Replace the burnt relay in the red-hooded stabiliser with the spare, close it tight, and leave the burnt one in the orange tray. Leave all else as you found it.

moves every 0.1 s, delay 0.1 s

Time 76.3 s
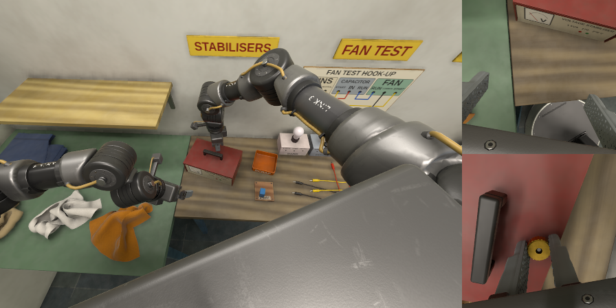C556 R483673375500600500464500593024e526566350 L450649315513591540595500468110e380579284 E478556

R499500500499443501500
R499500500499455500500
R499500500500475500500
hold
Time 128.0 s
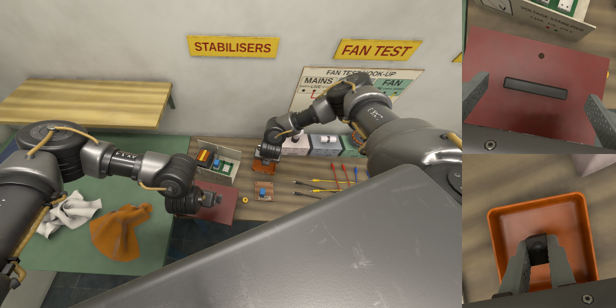C556 R540690369508594534597500477020e579580350 L475660313510590541598499479110e413575302 E478556

hold
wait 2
R500502500500500500521
hold
hold
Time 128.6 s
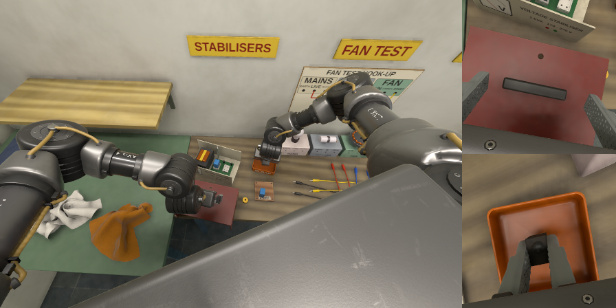C556 R540690369508594534597500477020e579580350 L475660314510590542598499479110e413575302 E478556

hold
L500500500
hold
R499498499 L500501499
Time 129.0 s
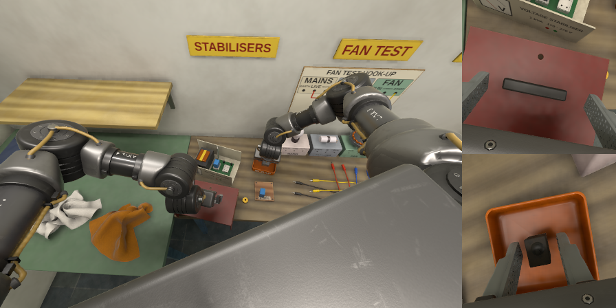C556 R540691369508594534597500477041e579580349 L475660313510591541598499479110e413575302 E478556

R499495499 L500505500
R500490499 L500510501
R500481496 L499517502499500501500
R498473490499499500500 L500522502
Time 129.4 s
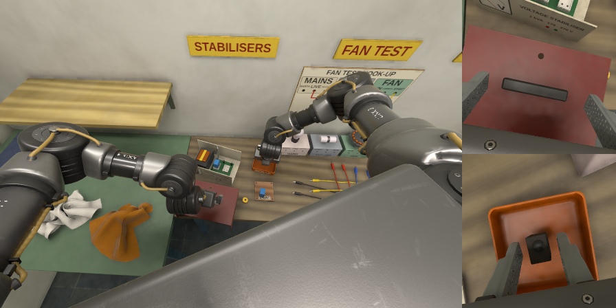C556 R540688368508594534597500477041e580578350 L475663314509591541598500479110e413578301 E478557

R496469480 L500524501
R494472469500498500500 L500521501
R492479458500498500500e489495504 L500516500
R490487451500498500500 L499510500
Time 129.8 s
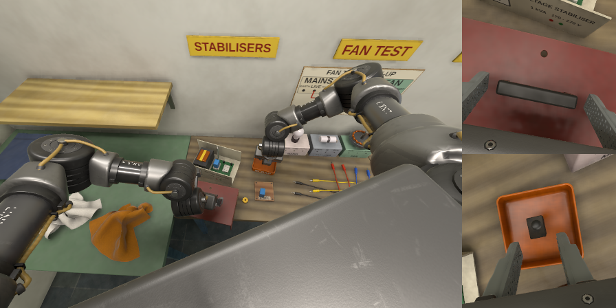C556 R538677359507594534598501479041e581573351 L475672314509591540598500479110e412584299 E478556

R490493447499498499500 L499505499
R490496446499498499500
R490497448e445512503 L500500500
R490498452500498500500e430504503
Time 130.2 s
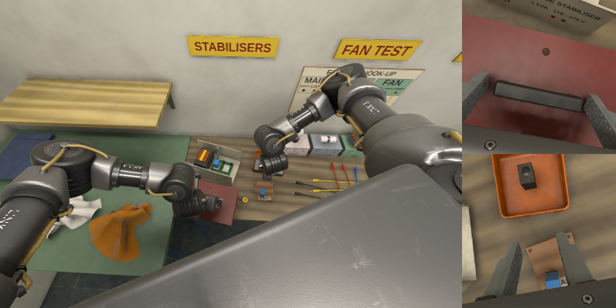C556 R535674339506594534598500481041e566578352 L475673314509591541598500479110e412585298 E478556

R492498464e432497501
R495498477e447495498
R498499489e471496498
hold
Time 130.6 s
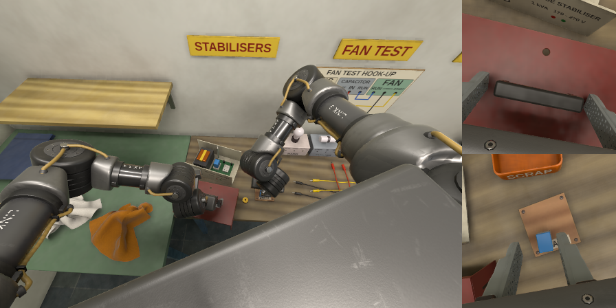C556 R532673326505594534599501483041e546577352 L475674314509591541598500479110e412585298 E478556

hold
hold
hold
hold
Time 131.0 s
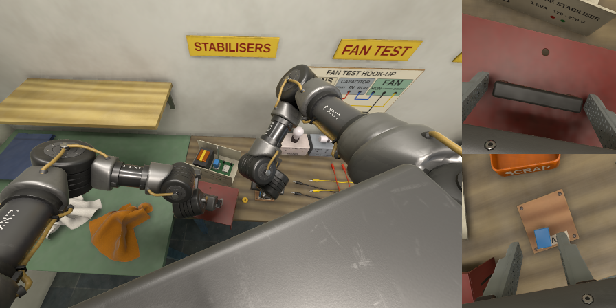C556 R532673326506594534599500483041e545577352 L475674314509591541598500479110e411585298 E478556

hold
R500500499 L499500499
R500500498
hold
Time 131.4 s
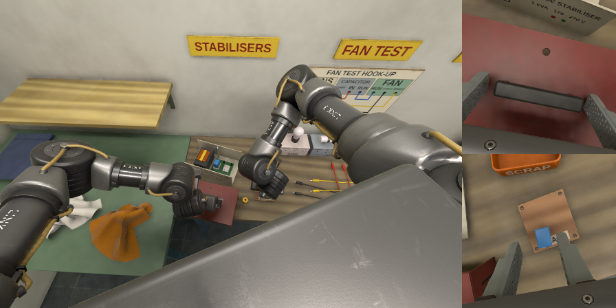C556 R532673326506594534598500483041e544577352 L475674314509591541598500479110e411585298 E478557

hold
hold
hold
R501503501
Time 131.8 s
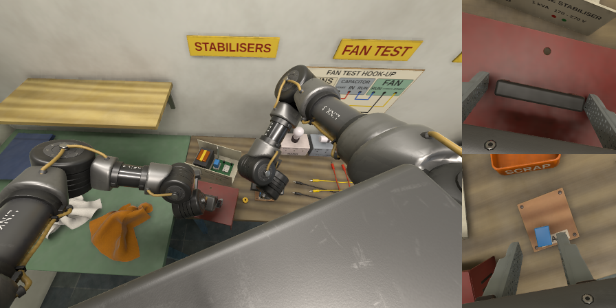C556 R532673325506594534599500483041e544577352 L475674314509591541598500479110e411585298 E478557

R501508502
R502515503
R502520504
R502524504500501500500
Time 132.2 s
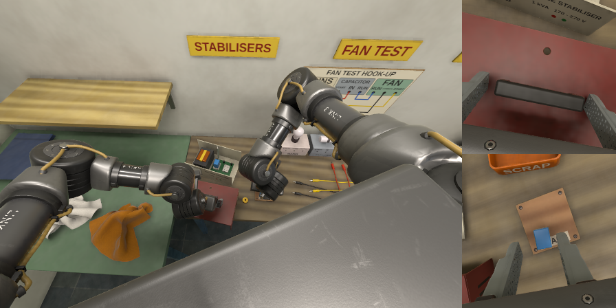C556 R533677326506594534598500483041e549580351 L475674314509591541598500479110e411585298 E478556

R502524502e520519494
R501521501e523521493
R500517500e524520492
R500512500e519516493
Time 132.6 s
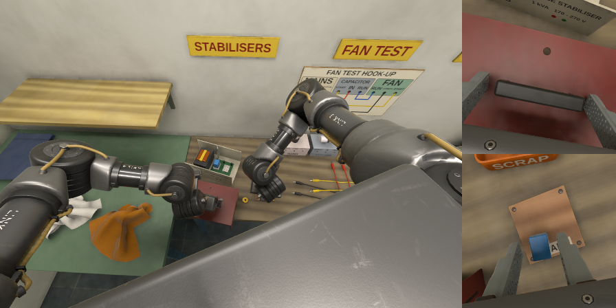C556 R533686327507594534598500482041e557588349 L475674314509591541598500479110e411585298 E478557

R501508500e514511495
R500504499e507506497
hold
hold
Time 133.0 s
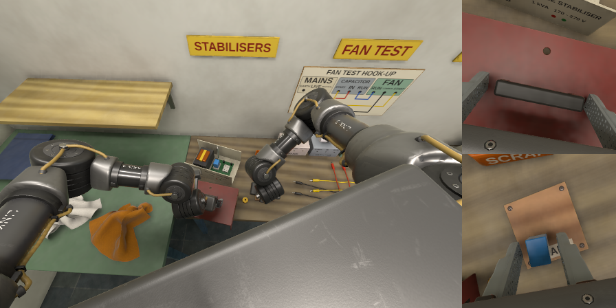C556 R533689327506594534598500482041e560591347 L475673314509591541598500479110e411585298 E478557

R500500500
hold
hold
R500500500500500500460
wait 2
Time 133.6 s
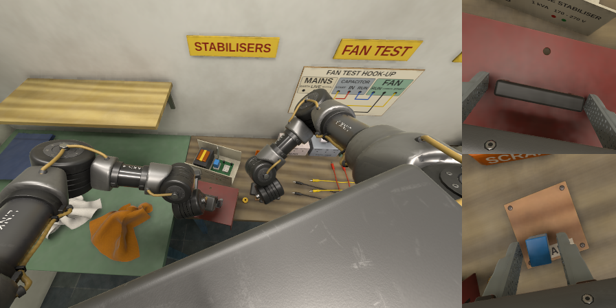C556 R533689327506594534598500482035e560591347 L475674314509591541598500479110e411585298 E478556

hold
hold
hold
R500495500
R500488500
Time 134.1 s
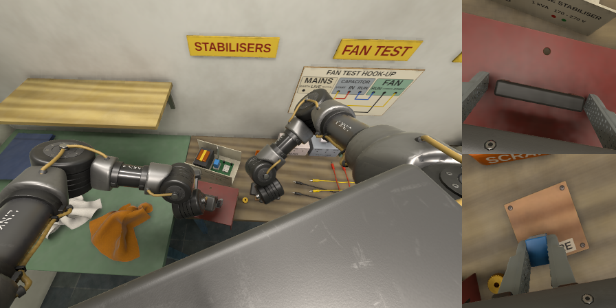C556 R533689327506594534598500482020e560591347 L475674314509591541598500479110e411585298 E478556

R499476500500501500500
R497464501500503500500e470469513
R491457506500503499500e454453516
R481459513500504499500e453448513
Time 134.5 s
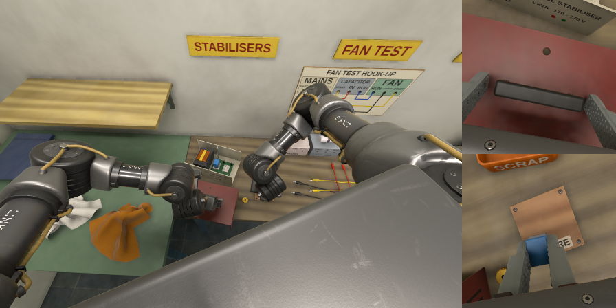C556 R532679327506594533598501480020e551580352 L475674314509591541598500479110e411585298 E478557

R470466519500504499500e458448509
R460474525500504499500e467455506
R454480529500503500500e475466501 L501499500
R452486530500503500500e481477500
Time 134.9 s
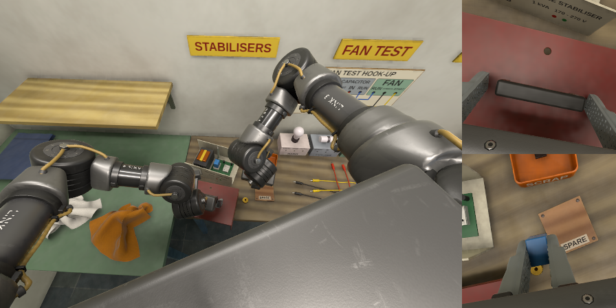C556 R520666335509594533597500475020e538563354 L475674314509591541598500479110e412585298 E478557

R452491531500503501500e480485496
R451495530500504501500
R454501528500503500500
R461509523500503500500e482511493
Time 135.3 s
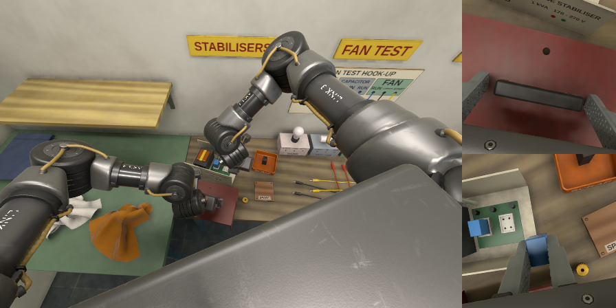C556 R501663347510594532596500470020e529559352 L475673314509591541598500479110e411585298 E478557

R473519517e488520493
R486527509
R496529504
R500523500
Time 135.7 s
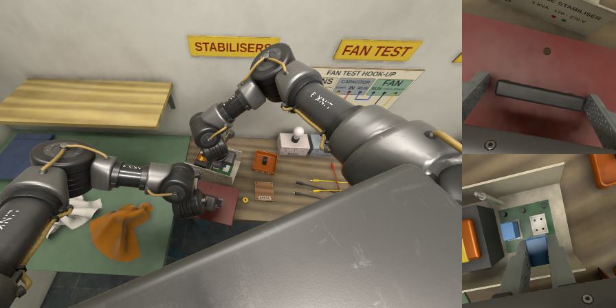C556 R491671353511594532595499468020e525567349 L475674314509591541598500479110e412585298 E478556

R501513499
R500506499
hold
hold
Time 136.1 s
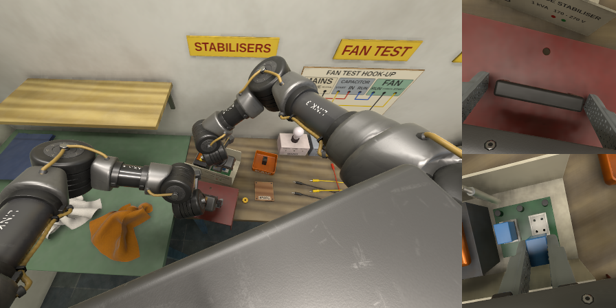C556 R491676353511594532595500469020e525570349 L475674314509591541598500479110e411585298 E478556

hold
hold
hold
R501499500
hold
R501500500
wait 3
R501502502
